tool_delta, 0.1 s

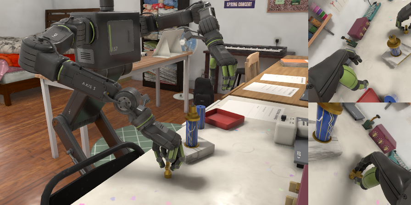R 35 418 675, 3 100 -2, 97 -4 -25, 16, tips 15 28 124, 24 59 126, 6 59 126, -10 42 57, -22 41 51. L 231 251 935, -1 100 0, -40 0 91, 58, tips 15 -10 124, 24 -83 126, 6 -83 125, -10 -40 66, -22 -39 60. Base. Camera 1211, -1 32 95, 100 2 0

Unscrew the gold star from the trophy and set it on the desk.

R500500499500500500546t500475500i499524500m500528500r500499506l501498505 L500500500500500500501t500500500i500500500r500500500l500500500 B500500500
